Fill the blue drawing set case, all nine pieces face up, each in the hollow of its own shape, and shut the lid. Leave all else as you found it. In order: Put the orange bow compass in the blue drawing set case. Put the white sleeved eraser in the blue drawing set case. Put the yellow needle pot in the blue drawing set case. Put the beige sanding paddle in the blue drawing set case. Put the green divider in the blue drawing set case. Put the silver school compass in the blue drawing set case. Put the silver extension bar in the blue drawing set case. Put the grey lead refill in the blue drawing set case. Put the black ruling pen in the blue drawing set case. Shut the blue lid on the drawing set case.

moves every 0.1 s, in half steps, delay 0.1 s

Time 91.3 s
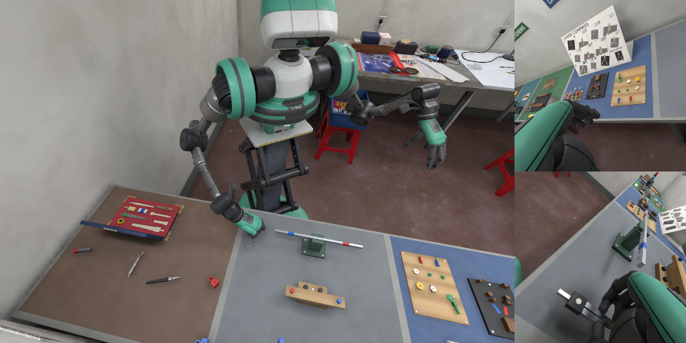C548 R500712360501600501598499480004t518533606i518559608m507545564r490541557l478541552e439659435 L652645398500600500460500592096t515512623i521394624m504394625r487393622l472396602e631654480

R378456516500548497500e497466595
R370476513498552496500
R367494511496554495500
R365506507496556495500
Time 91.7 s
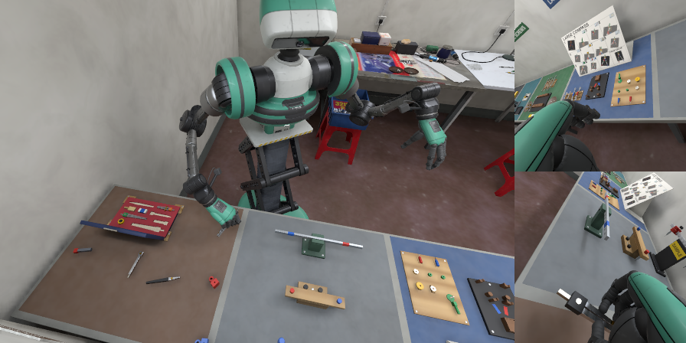C548 R476702363504600499586496448004t518533606i518559608m507545563r490542556l478542551e437652455 L651645399500600500460500592096t515512623i521394624m504394625r487393622l472396602e631654480

R364510505497556498500
R364508505497558498500
R365504507498562499500
R367498508497564500500
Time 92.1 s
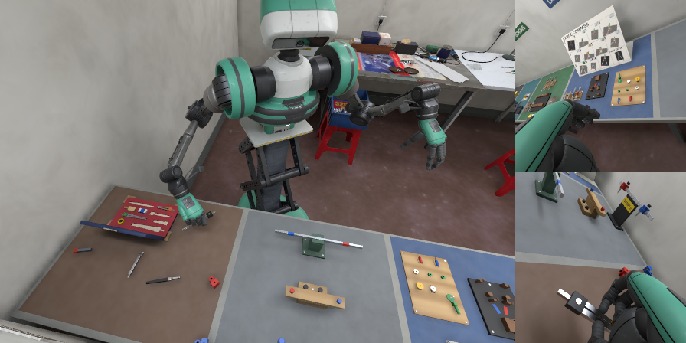C548 R447703363507600494557491419004t518533606i518559608m507545563r490542556l478542551e443649466 L651645399500600500460500592096t515512623i521394624m504394625r487393622l472396602e631654480

R368496509497564500500
R367496508497564500500
R370500507494560501500
R378512509493552502500
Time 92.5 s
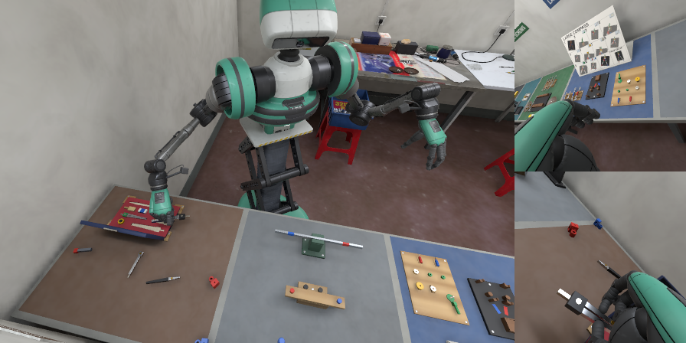C548 R419702365504599490515489402004t518533606i518559608m507545563r490542556l478542551e446650468 L651645399500600500460500592096t515512623i521394624m504394625r487393622l472396602e631654480

R394526508493542502500
R428538506493526502500
R463544502496514502500
R486532499
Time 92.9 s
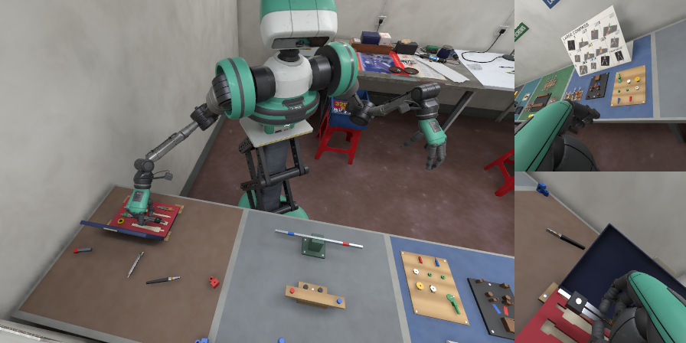C548 R397707366500599484485484402004t518533606i518559608m507546563r490542556l478542551e447653465 L651645399500600500460500592096t515512623i521394624m504394625r487393622l472396602e631654480

hold
hold
hold
R499510492
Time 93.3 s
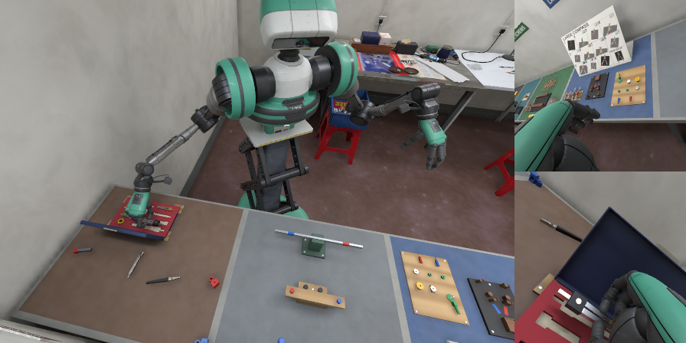C548 R395711366499599484483484403004t518533606i518559608m507546563r490542556l478542551e448654463 L651645399500600500460500592096t515512623i521394624m504394625r487393622l472396602e631654480

R496522485
R497526488500500503500e504514481
R498524496
R500514500
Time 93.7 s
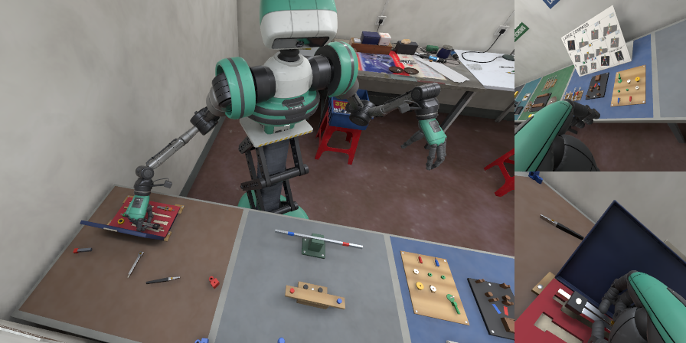C548 R395715364498599484483484403004t518533606i518559608m507545563r490542556l478542551e448656461 L651645399500600500460500592096t515512623i521394624m504394625r487393622l472396602e631654480

hold
hold
hold
hold
